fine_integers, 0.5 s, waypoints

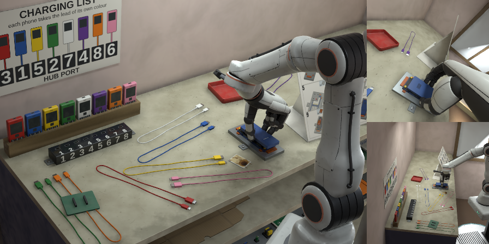R 393 -339 48, -1 -2 -100, -36 -93 2, 45, tips 22 36 177, 34 103 178, 9 103 177, -14 61 80, -31 59 72. Camera -144 1156 1139, 39 -72 -57, -85 -52 8
39344,-33860,4816,30737,-5650,-86,4538,2165,3597,17661,3427,10279,17813,914,10250,17709,-1410,6140,7951,-3106,5947,7172

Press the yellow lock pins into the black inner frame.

39972,-34160,4669,30694,-5504,-11,3016,2625,7578,16272,3208,8335,17378,842,8415,17133,-1419,6146,7942,-3072,5948,7171
